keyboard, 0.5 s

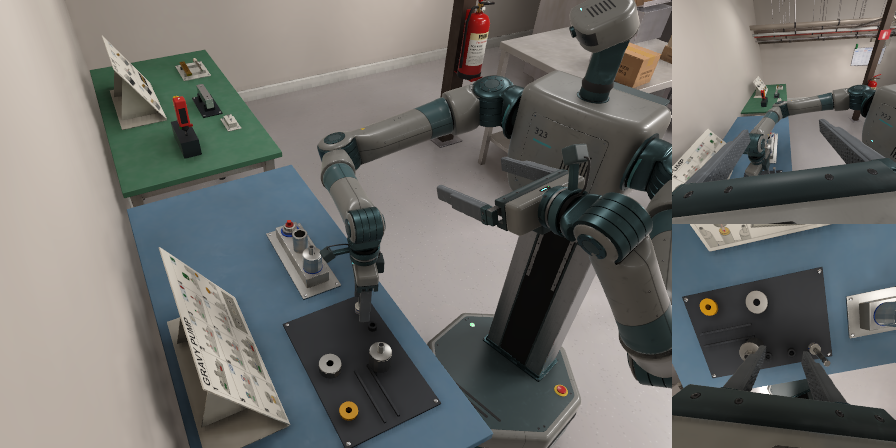R 56 940 789, 0 100 1, -11 -1 99, 67. L 238 499 696, -43 31 85, 88 -9 47, 128. Base. Camera 1076, 0 65 76, 100 1 0

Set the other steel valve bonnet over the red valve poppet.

R> d34 f23 s55 q22 z3 L> d1 s1
